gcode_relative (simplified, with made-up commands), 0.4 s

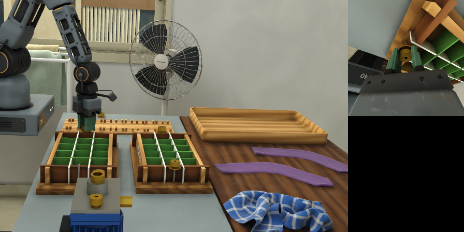R 348 -106 90, 0 0 -100, 70 -72 0, 26. Base. Camera 534 -1605 563, 8 96 -27, 100 -6 7

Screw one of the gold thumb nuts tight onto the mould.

G91 G1 X0.0 Y0.0 Z0.0 A0.0 B0.0 C-47.7 S19.6
